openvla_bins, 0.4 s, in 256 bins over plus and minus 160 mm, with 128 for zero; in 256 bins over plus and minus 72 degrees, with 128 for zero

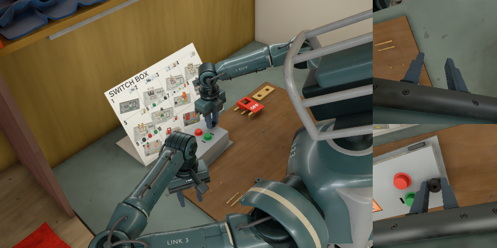R 94 -4 1327, 12 76 64, 71 -52 48, 22. L 12 208 1017, 12 75 65, -95 26 -14, 39. Base. Camera 957, -12 -76 -64

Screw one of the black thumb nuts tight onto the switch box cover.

128 128 128 139 197 187 43 128 128 128 128 128 128 90 128 128 128
